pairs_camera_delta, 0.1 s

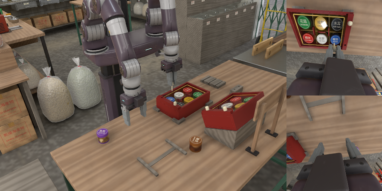R -32 91 982, 7 85 53, -77 38 -52, 74. L 143 -66 1184, 8 85 52, -84 34 -42, 13. Base. Camera 731, -7 -85 -52

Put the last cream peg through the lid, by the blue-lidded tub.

R: position x=+0 y=+0 z=+0 | L: position x=-44 y=+13 z=-10 rotation rx=-0.2 ry=-0.4 rz=+0.7 grip=-13 | base forward=+0 left=+0 turn_left=+0.0
